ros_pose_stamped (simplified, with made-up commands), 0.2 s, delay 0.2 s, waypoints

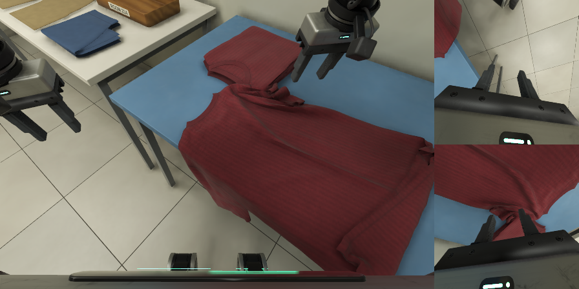R 478 -200 991, 17 3 -98, -17 99 0, 50. L 339 299 971, 0 -1 -100, -34 94 0, 50. Base. Head 0 56. Camera 111 0 1260, 56 0 -83, 0 -100 0
right_pose: {position: {x: 0.4776, y: -0.1996, z: 0.9914}, orientation: {x: -0.086, y: 0.992, z: 0.009, w: 0.087}}
right_gripper: {position: 0.0502}
left_pose: {position: {x: 0.3389, y: 0.2989, z: 0.9714}, orientation: {x: 0.171, y: -0.985, z: 0.002, w: 0.001}}
left_gripper: {position: 0.0497}
base: {forward: 0.0000, left: 0.0000, turn_left: 0.000}
head: {pan: 0.001, tilt: 0.979}

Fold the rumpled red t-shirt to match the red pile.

right_pose: {position: {x: 0.4777, y: -0.2011, z: 0.9913}, orientation: {x: -0.086, y: 0.992, z: 0.009, w: 0.087}}
left_pose: {position: {x: 0.3391, y: 0.2989, z: 0.9711}, orientation: {x: 0.175, y: -0.985, z: 0.002, w: 0.000}}
base: {forward: 0.0000, left: 0.0000, turn_left: -0.069}
